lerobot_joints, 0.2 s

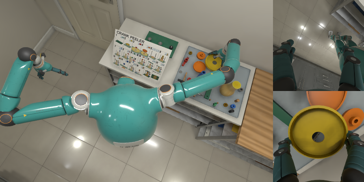R joints 67 102 -86 61 119 -72 -49, 336 -718 73, 1 0 -100, 95 31 1, 126, tips 0 -82 141, 12 79 144, -12 79 143. L joints 106 127 -71 127 -60 104 -63, 232 431 277, 0 0 -100, 0 -100 0, 126, tips 0 75 145, 12 -74 147, -12 -74 147. Torso joints 476. Base. Camera -183 -45 1131, 30 -3 -95, -9 -100 0
{"right_j1.pos": 67.4, "right_j2.pos": 102.2, "right_j3.pos": -86.2, "right_j4.pos": 60.5, "right_j5.pos": 118.7, "right_j6.pos": -71.5, "right_j7.pos": -48.7, "right_grip.pos": 100, "right_thumb_x.pos": 0.0, "right_thumb_y.pos": -81.8, "right_thumb_z.pos": 141.3, "right_index_x.pos": 11.5, "right_index_y.pos": 78.6, "right_index_z.pos": 143.7, "right_middle_x.pos": -11.5, "right_middle_y.pos": 78.9, "right_middle_z.pos": 143.4, "left_j1.pos": 105.8, "left_j2.pos": 127.2, "left_j3.pos": -70.7, "left_j4.pos": 127.1, "left_j5.pos": -59.7, "left_j6.pos": 104.1, "left_j7.pos": -62.8, "left_grip.pos": 100, "left_thumb_x.pos": 0.0, "left_thumb_y.pos": 75.1, "left_thumb_z.pos": 145.4, "left_index_x.pos": 11.5, "left_index_y.pos": -74.0, "left_index_z.pos": 146.6, "left_middle_x.pos": -11.5, "left_middle_y.pos": -74.0, "left_middle_z.pos": 146.6, "t1.pos": 476.0, "forward.pos": 0.0, "left.pos": 0.0, "turn_left.pos": 0.0}

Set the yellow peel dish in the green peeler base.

{"right_j1.pos": 67.3, "right_j2.pos": 102.2, "right_j3.pos": -86.3, "right_j4.pos": 60.4, "right_j5.pos": 118.9, "right_j6.pos": -71.5, "right_j7.pos": -49.0, "right_grip.pos": 100, "right_thumb_x.pos": 0.0, "right_thumb_y.pos": -65.9, "right_thumb_z.pos": 147.4, "right_index_x.pos": 11.5, "right_index_y.pos": 65.5, "right_index_z.pos": 148.6, "right_middle_x.pos": -11.5, "right_middle_y.pos": 66.4, "right_middle_z.pos": 148.0, "left_j1.pos": 105.8, "left_j2.pos": 127.3, "left_j3.pos": -70.6, "left_j4.pos": 127.3, "left_j5.pos": -59.7, "left_j6.pos": 104.1, "left_j7.pos": -62.6, "left_grip.pos": 100, "left_thumb_x.pos": 0.0, "left_thumb_y.pos": 75.1, "left_thumb_z.pos": 145.4, "left_index_x.pos": 11.5, "left_index_y.pos": -74.0, "left_index_z.pos": 146.6, "left_middle_x.pos": -11.5, "left_middle_y.pos": -74.0, "left_middle_z.pos": 146.6, "t1.pos": 476.0, "forward.pos": 0.4, "left.pos": 0.6, "turn_left.pos": 0.0}
